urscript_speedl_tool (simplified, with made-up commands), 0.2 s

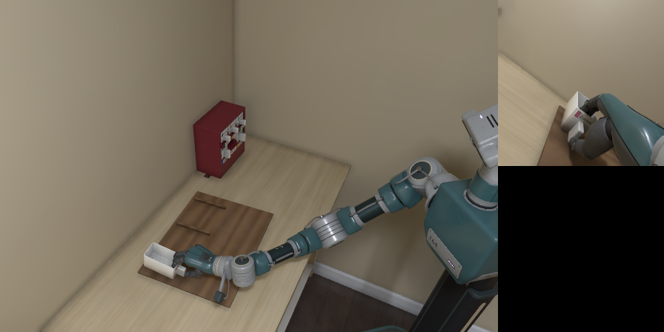R -192 1007 712, -60 76 24, -71 -65 28, 30, tips 15 21 124, 23 66 125, 7 65 125, -10 41 57, -22 41 52. Base. Camera 1050, 2 63 78, 100 -2 0

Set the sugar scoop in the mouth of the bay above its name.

speedl(in_tool([-0.001, 0.062, -0.071, 0.01, 0.01, 0.01]), a=5)
rq_move(221)
set_thumb([0.000, 0.000, 0.000])
set_index([0.000, 0.000, 0.000])
set_middle([0.000, 0.000, 0.000])
set_ring([-0.001, 0.006, -0.005])
set_little([0.000, 0.000, 0.000])
set_base([0.000, 0.000, 0.00])
